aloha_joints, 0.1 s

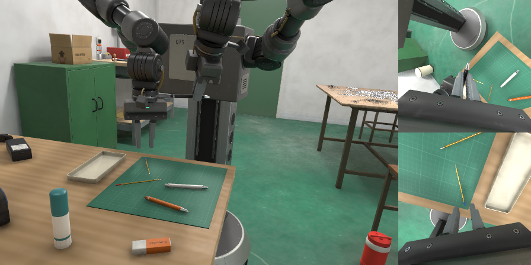R joints 112 -7 -120 88 -58 23 -34, 509 18 49, 0 0 -100, 63 -77 0, 24. L joints 123 26 -119 92 -62 57 107, 492 158 201, -37 -33 -87, 72 49 -49, 8. Torso joints 622. Camera 1163 423 321, -89 -34 -29, -37 93 6
[2.148, 0.445, -2.086, 1.603, -1.080, 1.002, 1.864, 0.07, 1.957, -0.122, -2.096, 1.536, -1.010, 0.399, -0.586, 0.22, 0.622]

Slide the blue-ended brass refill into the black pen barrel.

[2.147, 0.446, -2.085, 1.603, -1.079, 1.002, 1.864, 0.00, 1.951, -0.126, -2.092, 1.530, -1.013, 0.392, -0.564, 0.22, 0.622]
